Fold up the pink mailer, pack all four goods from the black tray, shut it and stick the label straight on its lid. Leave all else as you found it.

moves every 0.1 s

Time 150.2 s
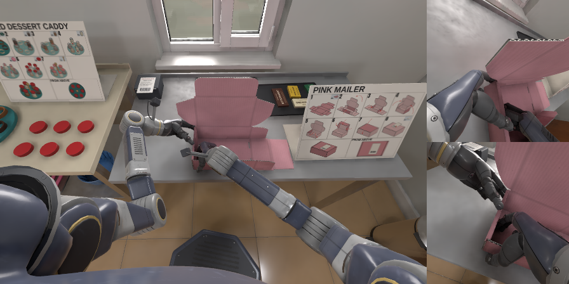C557 R487663333466594494502507600066t516505624i523588626m507584625r490541564l478539558e568626264 L482650354588538470490454412096t515512623i524399626m506393625r490459566l479461559e455631272 E510557

L505503494506491499500i499508502
L503506495510497499500
L502509495511500499500i499509502
L502510495510501499500
L502512496510501500500
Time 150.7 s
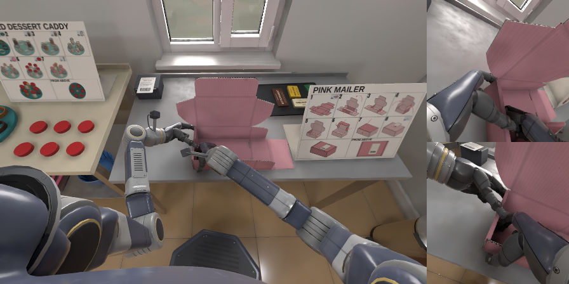C557 R487663333466594494502507600066t516505624i523588626m507584625r490541564l478539558e568627264 L483653354590540484497470405096t522514622i524400626m506394625r490459566l479461559e455633262 E510557

L502514495510500500500t492498500
L502513495506500500500t489496501i498506501
Lt486495502
Lt482495502i498503500
L502509496t479494502
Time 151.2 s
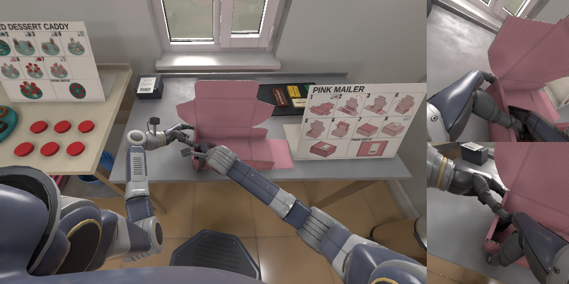C557 R487663333466594494502507600066t516505624i523588626m507584625r490541564l478539558e568626265 L483654354591540488497477403096t532516621i523404627m506394625r490459566l479461559e455634261 E510557

Lt476493502i499502500
Lt474492502
Lt472491501i499503501
Lt471490501
Lt469489500i499504501
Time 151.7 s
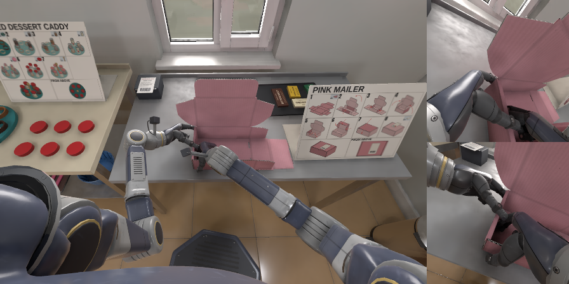C557 R487663333466594494502507600066t516505624i523588626m507585625r490541564l478539558e568626265 L483654355591540487497476403096t529515622i523402626m506394625r490459566l479461559e455634261 E510557

Li499505501
Lt471489500i500505501
L500508497t471488500
L500503499501500501500t474488501
L499498501500499501500i501505501
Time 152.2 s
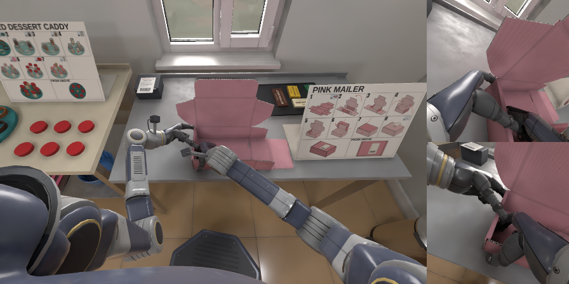C557 R487663333466594494502507600066t516506624i523588626m507585625r490541564l478539558e568626265 L483653355591540487498474403096t524515622i522403626m506394625r490459566l479461559e455634261 E510557

L498494502500499501500t478489501
L497490506498498500500
L496486511496497500500t486491500i501504501
R506496498500498500500 L487485510499498500500t490493499i501502500
R516483495500495500500 L472486505505499500500t495497499i501500500
